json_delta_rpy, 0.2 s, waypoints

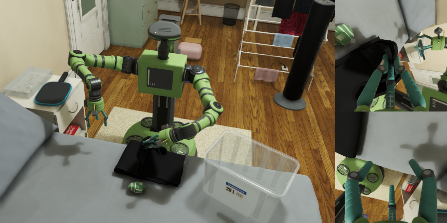R 461 -269 174, 13 5 -99, 77 -64 7, 89. L 601 38 213, 0 -84 -54, 4 -54 84, 15. Camera 1692 281 1222, -80 -11 -58, -18 98 6

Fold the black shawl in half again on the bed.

{"right": {"rotation": {"roll": -0.1, "pitch": 0.0, "yaw": 0.0}}, "left": {"position": {"x": 0.1, "y": -17.5, "z": 7.0}, "rotation": {"roll": -12.1, "pitch": -0.2, "yaw": 0.0}, "grip": 0.08}}
